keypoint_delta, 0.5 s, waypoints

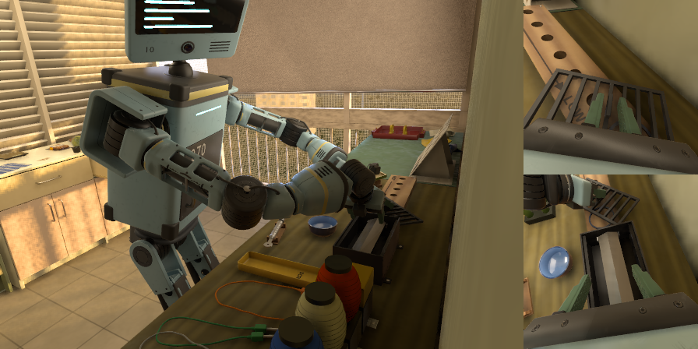R 287 468 937, 30 81 51, 86 0 -51, 73. L 441 543 1188, 76 63 16, 20 0 -98, 26. Base. Camera 609, -2 32 95, 100 6 0

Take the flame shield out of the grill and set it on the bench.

R500500500 L499486500500500500500500500 B500500500
